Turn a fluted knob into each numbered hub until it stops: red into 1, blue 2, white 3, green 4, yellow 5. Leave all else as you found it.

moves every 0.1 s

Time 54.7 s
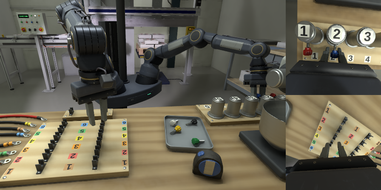C524 R468571360500600500424500435027e434497429 L631586422502594466400499490026e581524502

L498516501
R500499502 L493504501
L492490500
L496478501
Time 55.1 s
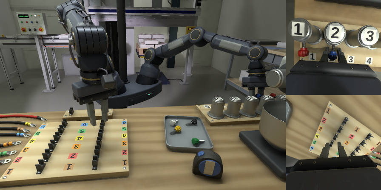C524 R469571360500600500424500435027e434497429 L630589422503594466401500489026e580522503

L496472501
R499499501 L497473501
L503482501
L509493501
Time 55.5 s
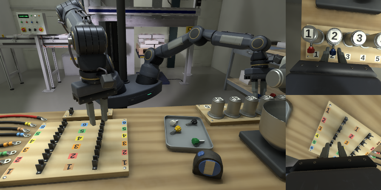C524 R468571360500600500424500435027e434497430 L631579422503594466401500489025e579520503

L509510502
L505521502
R501499501 L505526502
L504525502
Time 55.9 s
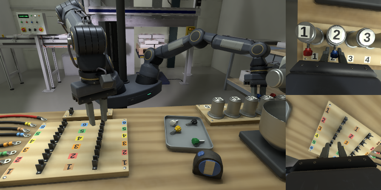C524 R468571360500600500424500435027e434497429 L631587421502594466401499490027e580524502

L498517501
L493505501
L492490501
L496478501
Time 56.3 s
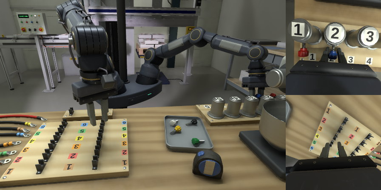C524 R469571360500600500424500435027e434497429 L630588421503594466401500489026e580522503

L496472501
R499499501 L497472501
L503483501
L509493501
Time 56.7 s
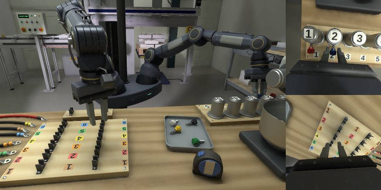C524 R468571360500600500424500435027e434497430 L631579421503594466401500490025e579521503

L508509502
L505521502
R501499501 L505529502
L504529503
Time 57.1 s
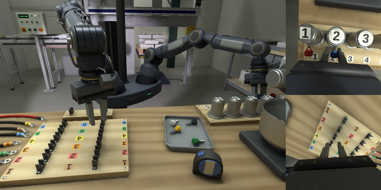C524 R468571360500600500424500435027e434497429 L631586421503594465401499490027e580524502

L498521503
L492509503
L492490501
L495477501
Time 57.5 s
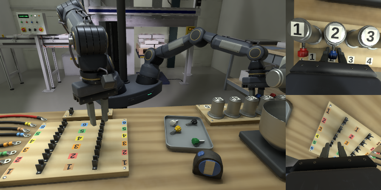C524 R469571360500600500424500435027e434497429 L630588422503594466401500489026e580522503

R499499502 L496470500
L497471501
L500481503
L502493506
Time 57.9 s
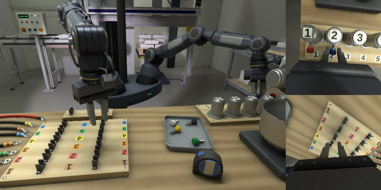C524 R469571360500600500424500435027e434497430 L630580422503594466401500489025e579520503

R499499501 L502500506
hold
hold
R500499501 L500499501500500500475
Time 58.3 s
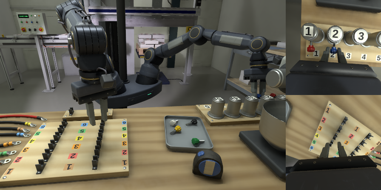C524 R468571360500600500424500435027e434497429 L631580423503594466401500489025e579520504

hold
hold
hold
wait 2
L501500501501500492500
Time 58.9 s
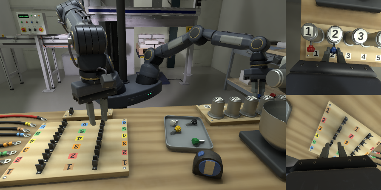C524 R468571360500600500424500435027e434497429 L631580423503594466401499490020e579520504

L502500501501500485500
L502500502502500482500
L502499502502500481500
L502499502502500482500
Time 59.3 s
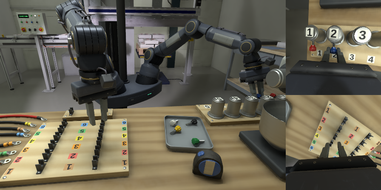C524 R468571360500600500424500435027e434497429 L631580423525591468403523489021e573510505

L501498502502501484510
L501498502501501490500
L500498501501500496500
hold
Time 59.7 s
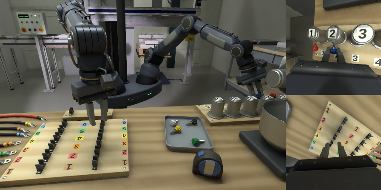C524 R468571360500600500424500435027e434497429 L632580423538587469408537491020e568506504

R500499501 L500498501500500499500
L499500502
hold
hold
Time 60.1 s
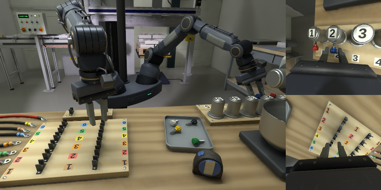C524 R468571360500600500424500435027e434497429 L632580423539587470408538491031e567506504

L500499501
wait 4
L499499501
hold
hold
hold
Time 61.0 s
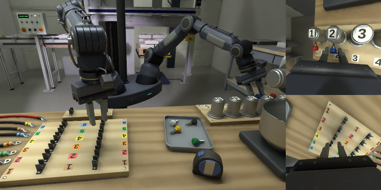C524 R468571360500600500424500435027e434497429 L631580423539587470408538491031e567506504

L496493508500500500496
L491486514500499500500
L480481514501494501500
L469481509502487503500
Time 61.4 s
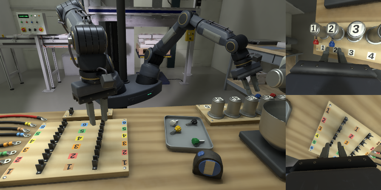C524 R468571360500600500424500435027e434497429 L625574428540588473408537485027e563500507

L456483501503478505500
L448486495504471507500
L444489489503466508500
L446492487502463509500
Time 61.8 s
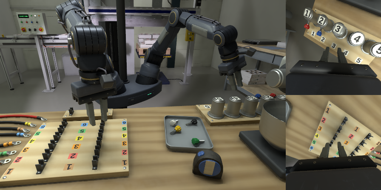C524 R468571360500600500424500435027e434497429 L603568425538592494420529447027e550498500

L448495487501462510500
L450497486500463509500
R500499502 L452498485499463509500
L454500484497464509500
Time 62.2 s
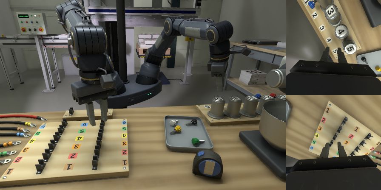C524 R468571360500600500424500435027e434497429 L584567419526596510452521415027e542508487

L455501483495465509500
L455501482495465508500
L454502481494463507500
L455505480493464506500
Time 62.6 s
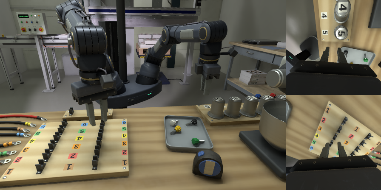C524 R468571360500600500424500435027e434497429 L562568409507599510508510401027e538517479

L452507478491463505500
L452510476491463503500
L452513475491466502500
L455519475492469501500
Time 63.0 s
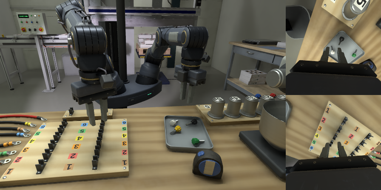C524 R468571360500600500424500435027e434497429 L541573398500600499557499418027e530519477

L464523479494475501500
L475524485495482500500
L487521492497490500500
L494517497498496500500
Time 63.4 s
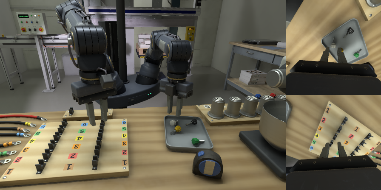C524 R468571360500600500424500435027e434497429 L531584392501600494575495434027e523523474

L499509500
hold
L500499501
hold
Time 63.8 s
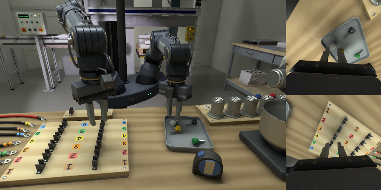C524 R468571360500600500424500435027e434497429 L531585391501600493575495434027e523523474

hold
L501506502500502500500
L501512502500503500500
L501515501
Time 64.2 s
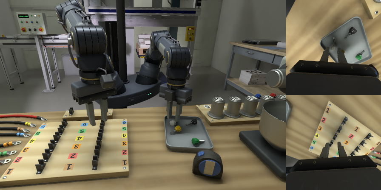C524 R468571360500600500424500435027e434497429 L531589391501600493573495432027e523524474

L500515501
L500513501
L500507501
L500503501
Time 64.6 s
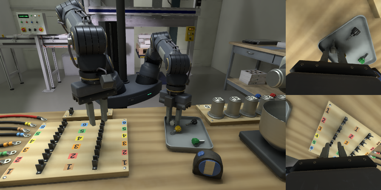C524 R468571360500600500424500435027e434497429 L531594391501600493573495432027e523525473

hold
L500499502
L500499502500500500473
hold
hold
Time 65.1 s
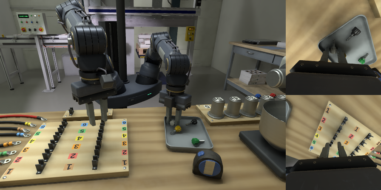C524 R468571360500600500424500435027e434497429 L531594391501600493573495432023e523526473

hold
hold
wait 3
L501489502
L502478503500501500500
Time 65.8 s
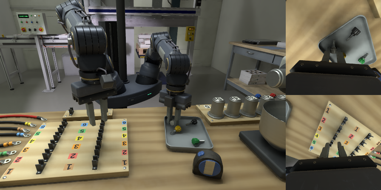C524 R468571360500600500424500435027e434497429 L531593391501600493573495432020e523525473

L511474511500506500500
L522476521500513499500
L533479529500523498500
L540482534501531497500
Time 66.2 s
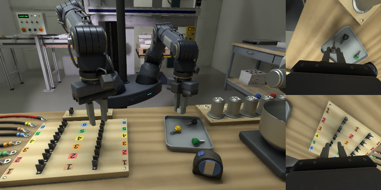C524 R468571360500600500424500435027e434497429 L538583397501600493562494422020e528513480

L543485536501535496500
L542488534500537496500
L541489532499538496500
L539491530499538496500
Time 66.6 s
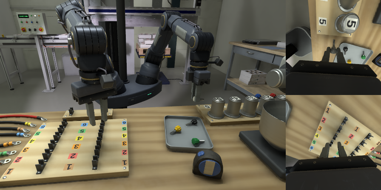C524 R468571360500600500424500435027e434497429 L559577413502600492506492401020e539501492

L539492529498540496500
L539493527498539496500
L539494526497538497500
L540495526497538498500
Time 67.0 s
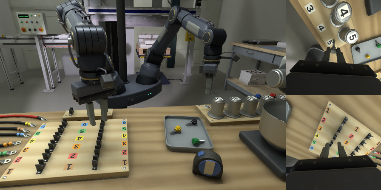C524 R468571360500600500424500435027e434497429 L576574424501599487449489415020e551495504

L544496526496539498500
L545498523496539498500
L550501520496538499500
L552504515496535500500
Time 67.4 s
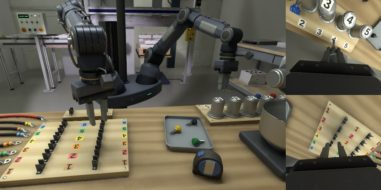C524 R468571360500600500424500435027e434497429 L593573433496598483413488452020e566498513

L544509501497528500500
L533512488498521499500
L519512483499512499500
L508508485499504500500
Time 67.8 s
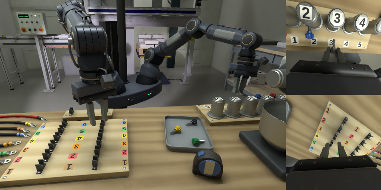C524 R469571360500600500424500435027e434497429 L611578431488598482402486488020e575512506

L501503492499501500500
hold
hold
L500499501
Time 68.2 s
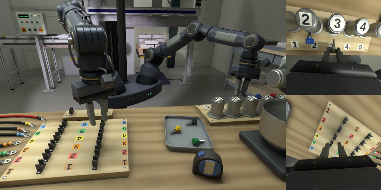C524 R468571360500600500424500435027e434497429 L612579428488598482401486490020e576514504

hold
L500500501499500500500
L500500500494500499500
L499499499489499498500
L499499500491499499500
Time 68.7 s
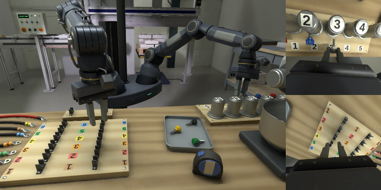C524 R468571360500600500424500435027e434497429 L612579428490596473401487491020e576511509

hold
hold
L500499501
L500499501
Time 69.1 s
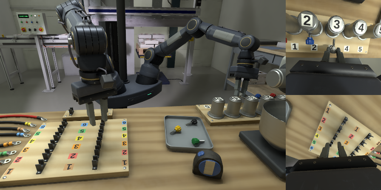C524 R468571360500600500424500435027e434497429 L612579427489595471401486491020e577510510

L500499497
L500499494501500500500
L500499494
L500499495
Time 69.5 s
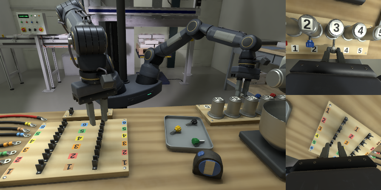C524 R468571360500600500424500435027e434497429 L612579425489595472401486491020e576512507

L500499497
L500499498
L501499498
L500500498500500499500
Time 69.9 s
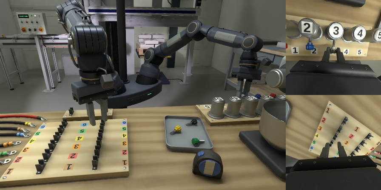C524 R468571360500600500424500435027e434497429 L612579423489595472401486491020e576514506

L501500498501499492500
L501500498502499485500
L501500499501500482500
L501500499501500482500
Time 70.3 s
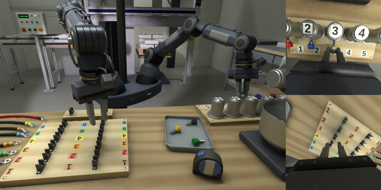C524 R468571360500600500424500435027e434497429 L612579423504597474400501490020e571508506

L501499499501500482500
L501499499501501483500
L500499501500501489500
L500499503
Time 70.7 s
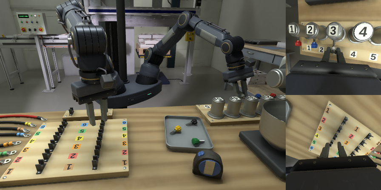C524 R468571360500600500424500435027e434497429 L613579424529593476404528491020e563502505

hold
hold
L500499502
L500499501500500500510
L500499501500500500505
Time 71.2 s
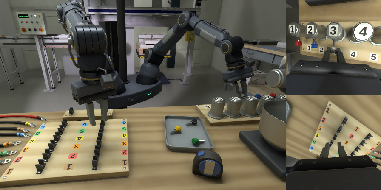C524 R468571360500600500424500435027e434497429 L613579424529593476404528491020e563502505

hold
hold
L500499501500500501500
L499500501501500505500
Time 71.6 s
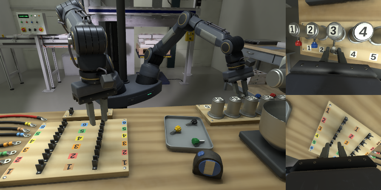C524 R468571360500600500424500435027e434497429 L613579424529593476404527491025e563502505

L499501501502500510500
L500501501503499512500
L500500501503499513500
L503499500503499513500
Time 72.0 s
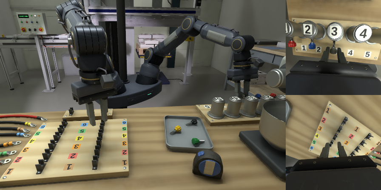C524 R468571360500600500424500435027e434497429 L613579423510598481401509490025e568508503

L506499499502499512500
L505508499501499507500
L505518500
L505526501
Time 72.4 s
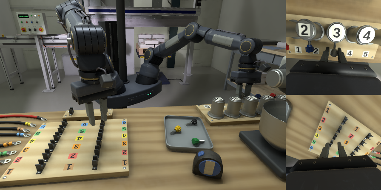C524 R468571360500600500424500435027e434497429 L613583423500599483401499490026e572516499

L504525501
L498516500
L492505500
L492490500
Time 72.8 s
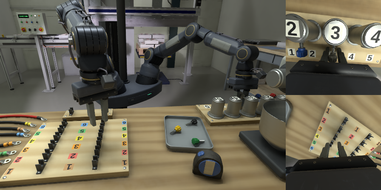C524 R469571360500600500424500435027e434497429 L612590422502599483401500489026e572516499

L496478501
L496472501
L497473501
R500499501 L503482501
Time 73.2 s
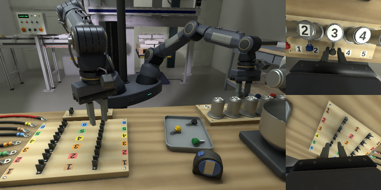C524 R468571360500600500424500435027e434497430 L612580422502599483401500489025e571514500

R500499501 L508494501
L508510502
L505521502
R501499501 L504527502
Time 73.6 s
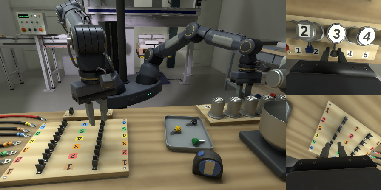C524 R468571360500600500424500435027e434497429 L613583422501599483401499490026e572516499

L503525502
L498516501
L492504501
L492489501
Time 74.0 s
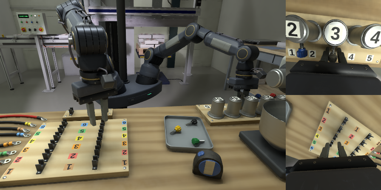C524 R469571360500600500424500435027e434497429 L612589422502599483401500489026e572516499

L495478501
L496472501
R499499501 L497474501
L503483501
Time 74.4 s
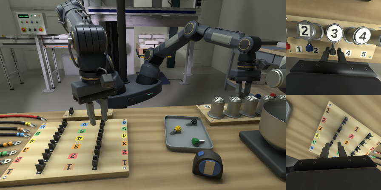C524 R468571360500600500424500435027e434497430 L612581422502599483401500489026e571514500

L508494501
L508509502
L505521501
R501499501 L504527502
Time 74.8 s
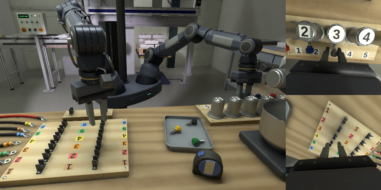C524 R468571360500600500424500435027e434497429 L613584422501599483401499490026e572517499

L503525502
R500499502 L498516501
L492505501
L492490500
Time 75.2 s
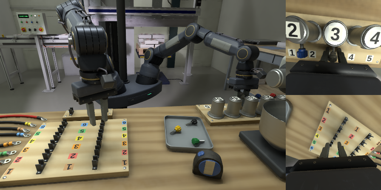C524 R469571360500600500424500435027e434497429 L612589422502599483401500489026e572517499

L495478501
R499499501 L496473501
L497474501
L503483501
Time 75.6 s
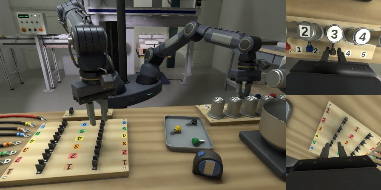C524 R469571360500600500424500435027e434497430 L612581422502599483401500489026e571514499

L508494502
L508509502
L505520501
R501499501 L505527502
